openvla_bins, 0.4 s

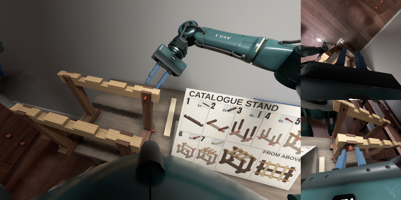R 7 -54 427, -59 81 5, -79 -56 -27, 27. L -445 -69 357, -25 69 67, -25 -72 65, 26. Base. Head 0 48. Camera 1346, 0 -67 -74

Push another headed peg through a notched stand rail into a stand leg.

144 91 116 128 128 128 63 128 128 128 128 128 128 61 128 128 128 128 128
